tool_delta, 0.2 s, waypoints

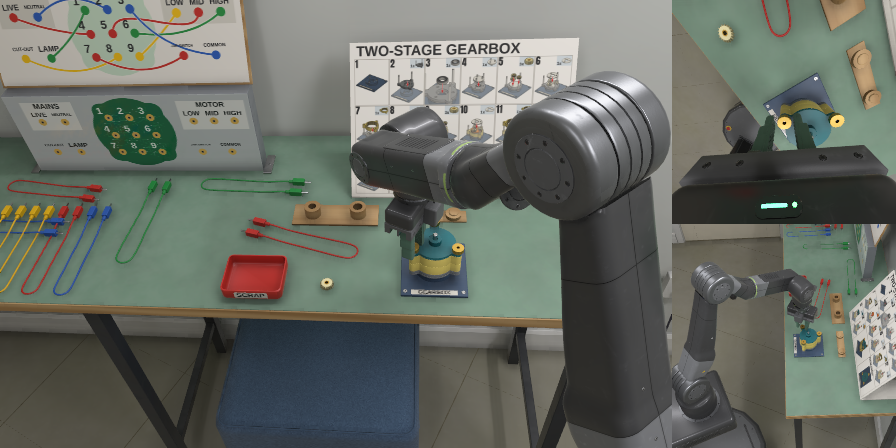R 69 769 693, 0 100 0, 52 0 86, 26. Base. Camera 861, -6 71 70, 100 8 0

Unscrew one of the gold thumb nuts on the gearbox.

R500500500500500502474
